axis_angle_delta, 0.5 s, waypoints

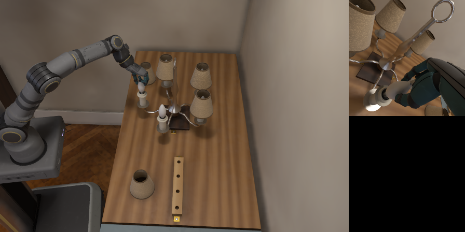R 553 204 235, -1 2 -100, 87 -49 -2, 13, tips 10 20 104, 17 54 105, 6 37 59. Base. Camera 563 -802 1165, 9 65 -76, 99 -13 1

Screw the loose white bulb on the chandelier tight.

position: 0.0 0.1 0.0; rotation: 0.08 0.93 -0.36 0.1; gripper: 2.0; thumb: 0.4 -0.5 0.0; index: -0.5 0.5 0.0; middle: 0.0 0.0 0.0
base: 0.0 0.0 0.0
